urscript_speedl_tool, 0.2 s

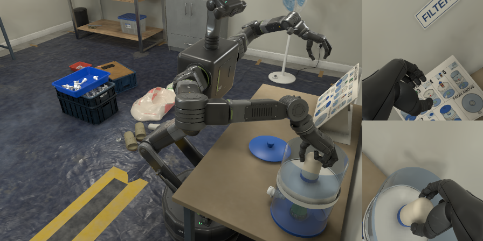R 421 663 719, -1 100 0, 95 1 -31, 53, tips 15 12 125, 24 81 125, 6 80 125, -10 41 66, -21 39 59. L 657 564 1349, 29 94 -19, -80 35 49, 38, tips 15 -21 124, 21 -73 125, 4 -74 125, -12 -73 122, -28 -76 109. Base. Camera 940, -2 56 83, 100 3 0

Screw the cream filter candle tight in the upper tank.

speedl(in_tool([0.002, 0.002, 0.005, 0.00, 0.01, -0.06]), a=5) # right
rq_move(131) # right
set_thumb([0.000, -0.005, 0.000]) # right
set_index([0.000, -0.013, 0.000]) # right
set_middle([0.000, -0.013, 0.000]) # right
set_ring([0.000, 0.000, 0.000]) # right
set_little([0.000, 0.000, 0.000]) # right
speedl(in_tool([0.000, 0.000, 0.000, 0.00, 0.00, 0.00]), a=5) # left
rq_move(156) # left
set_thumb([0.000, 0.000, 0.000]) # left
set_index([0.000, 0.000, 0.000]) # left
set_middle([0.000, 0.000, 0.000]) # left
set_ring([0.000, 0.000, 0.000]) # left
set_little([0.000, 0.000, 0.000]) # left
set_base([0.000, 0.000, 0.00])
